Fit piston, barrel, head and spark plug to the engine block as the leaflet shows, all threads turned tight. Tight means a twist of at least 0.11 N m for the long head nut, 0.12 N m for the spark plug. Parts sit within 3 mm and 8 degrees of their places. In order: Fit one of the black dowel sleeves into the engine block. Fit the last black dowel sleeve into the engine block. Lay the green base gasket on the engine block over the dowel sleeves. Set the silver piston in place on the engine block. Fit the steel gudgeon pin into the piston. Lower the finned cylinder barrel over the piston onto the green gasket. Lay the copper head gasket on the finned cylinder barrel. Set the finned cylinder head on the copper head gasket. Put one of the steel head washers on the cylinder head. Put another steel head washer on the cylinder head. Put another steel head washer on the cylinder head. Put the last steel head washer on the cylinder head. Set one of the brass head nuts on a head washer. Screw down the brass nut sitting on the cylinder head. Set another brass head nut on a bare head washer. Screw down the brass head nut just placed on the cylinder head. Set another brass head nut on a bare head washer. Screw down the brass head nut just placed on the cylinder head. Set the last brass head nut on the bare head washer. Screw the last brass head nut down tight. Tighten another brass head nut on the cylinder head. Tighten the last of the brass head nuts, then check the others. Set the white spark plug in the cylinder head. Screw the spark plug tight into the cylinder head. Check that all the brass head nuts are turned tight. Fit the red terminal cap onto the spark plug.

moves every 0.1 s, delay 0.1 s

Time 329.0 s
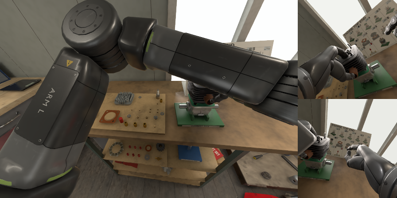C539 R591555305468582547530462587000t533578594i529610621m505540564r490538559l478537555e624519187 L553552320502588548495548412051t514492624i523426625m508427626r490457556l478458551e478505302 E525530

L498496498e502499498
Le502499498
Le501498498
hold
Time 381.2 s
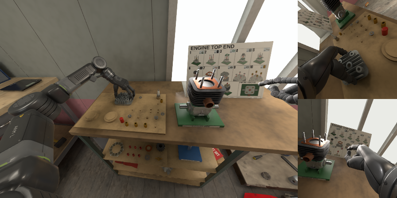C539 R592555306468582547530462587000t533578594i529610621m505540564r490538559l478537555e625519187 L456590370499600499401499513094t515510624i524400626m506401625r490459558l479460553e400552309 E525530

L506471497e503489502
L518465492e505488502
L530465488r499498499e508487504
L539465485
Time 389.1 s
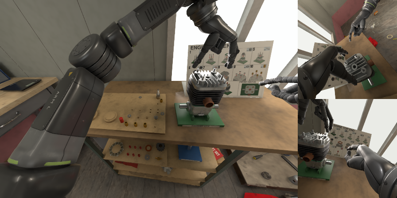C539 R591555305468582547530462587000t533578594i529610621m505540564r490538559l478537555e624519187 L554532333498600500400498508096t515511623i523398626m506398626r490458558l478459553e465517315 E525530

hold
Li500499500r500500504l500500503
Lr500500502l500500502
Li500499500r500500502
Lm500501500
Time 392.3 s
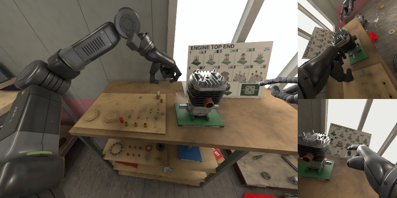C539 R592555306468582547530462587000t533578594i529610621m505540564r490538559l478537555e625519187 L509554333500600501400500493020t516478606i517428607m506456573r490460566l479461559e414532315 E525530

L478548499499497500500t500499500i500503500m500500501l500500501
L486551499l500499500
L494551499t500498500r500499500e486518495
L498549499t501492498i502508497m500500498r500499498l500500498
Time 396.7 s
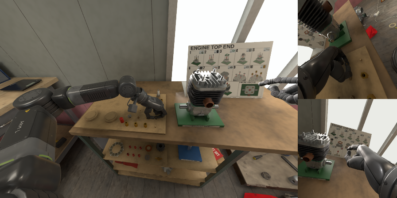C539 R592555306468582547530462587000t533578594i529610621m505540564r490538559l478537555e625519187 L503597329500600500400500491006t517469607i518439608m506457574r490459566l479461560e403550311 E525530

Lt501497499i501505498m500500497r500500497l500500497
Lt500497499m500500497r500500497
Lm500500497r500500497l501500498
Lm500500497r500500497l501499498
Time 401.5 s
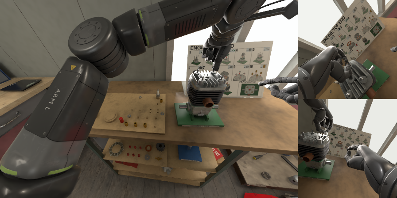C539 R591555306468582547530462587000t533578594i529610621m505540564r490538559l478537555e624519187 L562542341500600500458500409004t518467607i518441608m506456565r490458557l478459552e474510308 E525530

L498504499
hold
hold
Lt500497499i500503499
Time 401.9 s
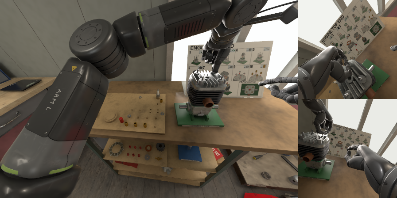C539 R591555306468582547530462587000t533578594i529610621m505540564r490538559l478537555e624519187 L562544341500600500458500409001t518466606i519444607m506456565r490458557l478459552e473511309 E525530

Lr500499500
hold
Li501503499
Lt500497499i501504499
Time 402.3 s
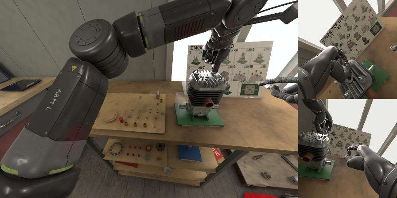C539 R591555306468582547530462587000t533578594i529610621m505540564r490538559l478537555e624519187 L562544341500600500458500409000t518465606i519444607m506456565r490458558l478459552e473511309 E525530

hold
Li500504499
hold
hold
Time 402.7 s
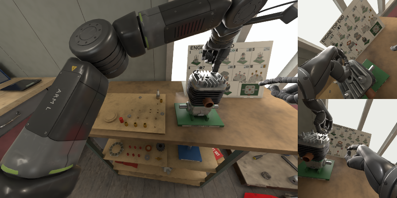C539 R591555306468582547530462587000t533578594i529610621m505540564r490538559l478537555e624519187 L562544341500600500458500409000t518465606i519445607m506456565r490457558l478459552e473511309 E525530

hold
L498498499
L498496499
hold
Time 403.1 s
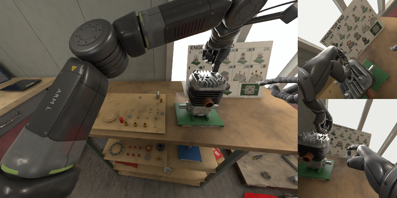C539 R591555306468582547530462587000t533578594i529610621m505540564r490538559l478537555e624519187 L562543341500600500458500409000t518465606i519444608m506456565r490457558l478459552e473511309 E525530

hold
Li501505498
hold
L498497499
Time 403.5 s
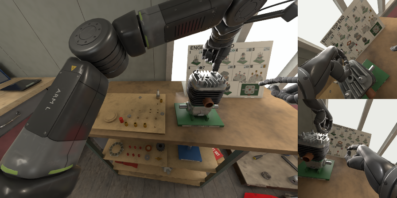C539 R591555306468582547530462587000t533578594i529610621m505540564r490538559l478537555e624519187 L562543341500600500458500409000t518464605i519445608m506456565r490457558l478459552e473510309 E525530

L498496499i501505497
L498494499
L499493498t500498500i501504498
L499492498
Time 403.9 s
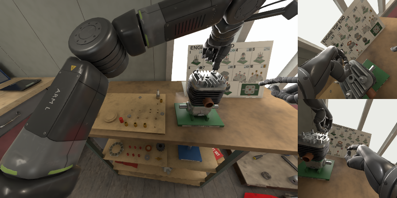C539 R591555305468582547530462587000t533578594i529610621m505540564r490538559l478537555e624519187 L562542341500600500458500409000t518463605i519448606m506456565r490457558l478459552e474510308 E525530

L499493499i500501500
L499495500i500501500m500500501r500500501
Lm500500502r500501502l500501501
Ll500501502
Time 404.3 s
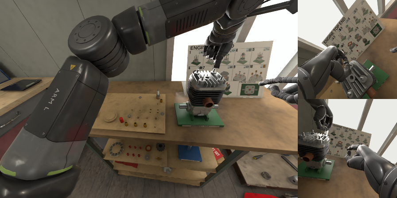C539 R591555306468582547530462587000t533578594i529610621m505540564r490538559l478537555e624519187 L562540341500600500458500409000t518462605i519448607m506456565r490458558l479459553e474509308 E525530

Lm500500502
Lr500500501
hold
L498499500m500500501
L495496501
L489489502
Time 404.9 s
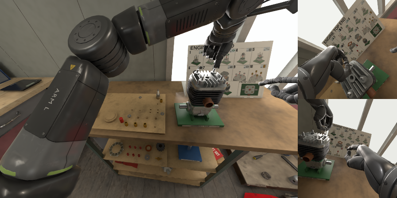C539 R591555306468582547530462587000t533578594i529610621m505540564r490538559l478537555e624519187 L562540341500600500458500409000t518462605i519448607m506456568r490458560l478460554e474509308 E525530

L479484504
L465485508
L454493510e458497509
L450506512
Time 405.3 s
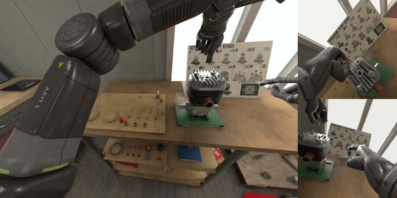C539 R591555306468582547530462587000t533578594i529610621m505540564r490538559l478537555e624519187 L552535343500600500458500409000t518462605i519448607m506456568r490458560l478460554e468508309 E525530

L452519511
L458531510
L462538508
L464540508e462519508
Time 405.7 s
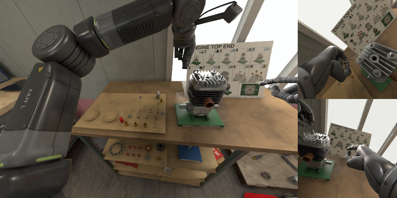C539 R591555306468582547530462587000t533578594i529610621m505540564r490538559l478537555e624519187 L533546348500600500458500409000t518462605i519448607m506456568r490458560l478460554e445514315 E525530

L464539508
L463539508
L463540508
L464539509
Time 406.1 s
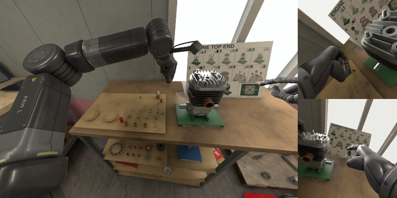C539 R591555306468582547530462587000t533578594i529610621m505540564r490538559l478537555e624519187 L519562352500600500458500409000t518462605i519448607m506456568r490458560l478460554e430523317 E525530

L464539508e467520497
L464539508
L464539508
L463540508i500501500
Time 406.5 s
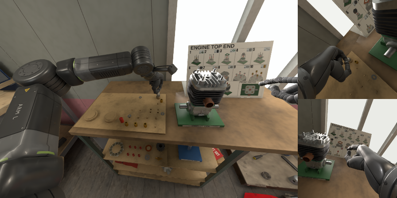C539 R591555306468582547530462587000t533578594i529610621m505540564r490538559l478537555e624519187 L506576355500600500458500409000t518462605i520448607m506456568r490458560l478460554e419529316 E525530

L466538507
L470533506
L478527505t500498499
L488522502
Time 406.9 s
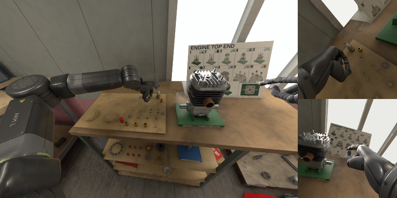C539 R592555306468582547530462587000t533578594i529610621m505540564r490538559l478537555e625519187 L493593358500600500458500409000t518462605i519448607m506456568r490458560l478460554e406540312 E525530

L496515501e497503499
hold
L500500500501500500500
hold
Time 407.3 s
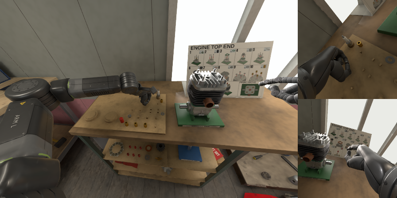C539 R592555306468582547530462587000t533578594i529610621m505540564r490538559l478537555e624519187 L492597358500600500458500409000t518462605i519448607m506456568r490458560l478460554e405541312 E525530

hold
L500499499
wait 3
L500498499
L501498499
hold
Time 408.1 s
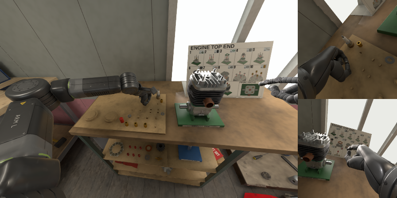C539 R592555306468582547530462587000t533578594i529610621m505540564r490538559l478537555e625519187 L492597358500600500458500409000t518462605i519448607m506456568r490458560l478460554e406541312 E525530

L500499499
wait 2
L499502499
L499504499
hold
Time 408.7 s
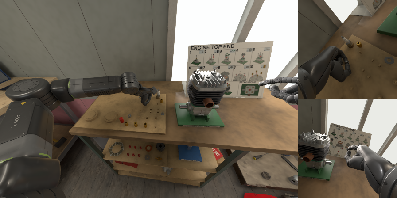C539 R592555306468582547530462587000t533578594i529610621m505540564r490538559l478537555e624519187 L492597358500600500458500409000t518462605i519448607m506456568r490458560l478460554e406541312 E525530

hold
hold
Lt500499500
Lt500501500i500501500
Li500499500
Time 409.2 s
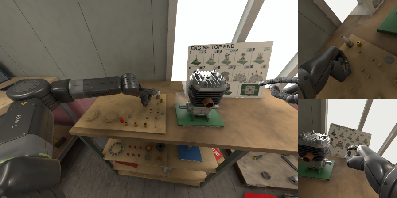C539 R592555306468582547530462587000t533578594i529610621m505540564r490538559l478537555e624519187 L492598358500600500458500409000t518462606i519448607m506456568r490458560l478460554e406541312 E525530

Lt500502500i500498500
Lt500502500i500497500
Lt500503500i499496500
Lt500508500i498487500m500500502r500500502l500500502
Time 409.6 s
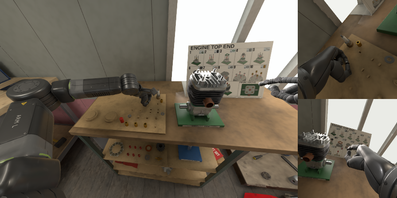C539 R592555306468582547530462587000t533578594i529610621m505540564r490538559l478537555e625519187 L492598358500600500458500409000t518464606i520447607m506456568r490458560l478460554e406541312 E525530

Lt499513501i497480500
Lt499510502i497481500m500500502r500500502l500500502
Li498487499m500500504r500500502l500500502
Lt500502500i499494500r500500502
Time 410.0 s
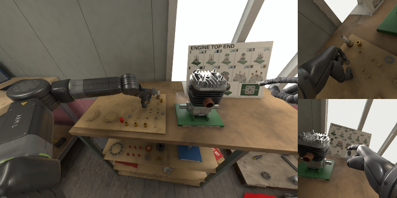C539 R592555306468582547530462587000t533578594i529610621m505540564r490538559l478537555e624519187 L492598358500600500458500409020t517476607i516426607m506456570r490458562l478460557e406541312 E525530

L500500499t500497499i500504500r500501503l501501502
Lt501489496i502514497m500500499r500501500l501501500
Lt502481493i504521493m500500497r500500497l501500498
Lt502481492i503519492m500500497r500500497
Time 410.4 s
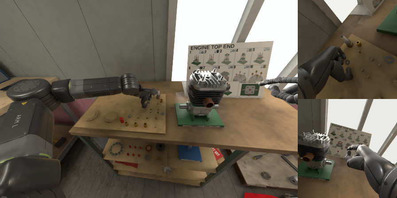C539 R592555306468582547530462587000t533578594i529610621m505540564r490538559l478537555e625519187 L492598358500600500458500409015t517472605i517429606m506456573r490459565l478461559e406541312 E525530

Lt499511503i498494504m500500502r500500502l500500502
L500498500m500501503r500501503
L500498502m500500503r500501503l500500502
L501499503i499494503
